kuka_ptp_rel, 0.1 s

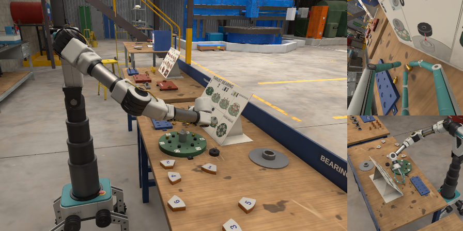R joints 49 41 -66 57 -56 65 -97, 617 -111 851, 4 80 -60, -3 -60 -80, 26, tips 0 -20 200, 17 10 199, -17 10 199. Torso joints 417. Base. Camera 124 -1410 1434, 28 89 -37, 96 -29 1

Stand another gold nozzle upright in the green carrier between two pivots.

PTP_REL {A1 -0.07, A2 -0.15, A3 0.02, A4 -0.25, A5 0.01, A6 0.01, A7 -0.19}
GRIP(27.0)
